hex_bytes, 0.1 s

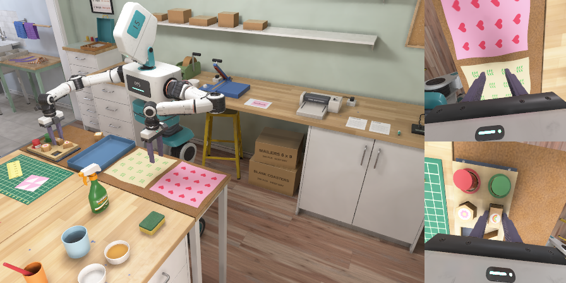R -908 917 1612, 0 100 0, 48 0 88, 40. L -290 861 1337, 0 100 0, -50 0 -87, 57. Base. Camera 1837, -1 50 86, 100 2 0

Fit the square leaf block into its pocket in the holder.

80180178D7FF8007E4B078008008008008008008DF800800800
